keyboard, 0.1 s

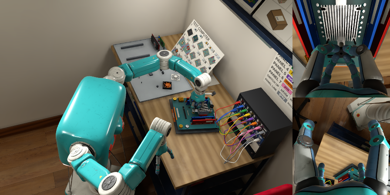R 104 1084 642, 0 100 -1, -5 1 100, 126, tips 0 -73 123, 72 0 123, 0 72 123, -72 0 123. L 359 1234 1080, 0 100 1, 77 1 -64, 14, tips 0 13 123, 13 0 122, 0 -14 122, -14 0 123. Base. Camera 1326, 4 73 68, 100 -5 0

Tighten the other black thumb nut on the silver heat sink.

L> a1 e11 x13
